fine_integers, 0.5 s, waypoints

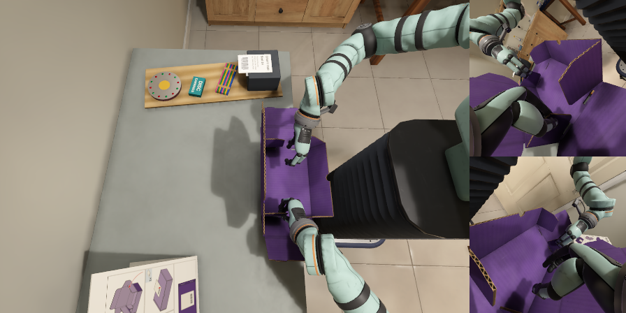R 432 -70 883, 27 0 -96, 1 100 0, 32, tips 12 17 105, 18 62 105, 4 61 105. L 453 101 854, 28 0 -96, 1 100 0, 0, tips 13 -33 103, 14 -43 104, 4 -43 104. Base. Camera 592 174 1533, 1 -33 -94, -100 -2 0
43196,-7042,88339,137,28688,-53,3175,1249,1714,10472,1783,6174,10510,370,6123,10497,45251,10106,85384,82,28592,-41,0,1297,-3274,10321,1432,-4289,10450,410,-4334,10389,0,0,0

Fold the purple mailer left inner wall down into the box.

41470,-10226,90648,133,24923,-3,3176,1230,1780,10433,1815,6177,10524,374,6075,10515,45240,10103,85261,74,28606,-37,15,1801,-4876,9620,1632,-2888,9749,415,-4057,10265,2,-3,-2
